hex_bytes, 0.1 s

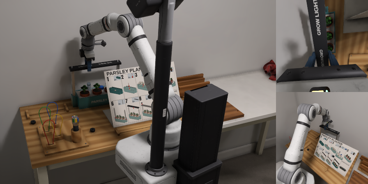R -264 749 1730, -6 98 17, 37 19 -91, 40. Base. Camera 984, 1 46 89, 100 -3 0

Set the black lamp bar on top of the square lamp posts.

800802804800800800FC9800800800
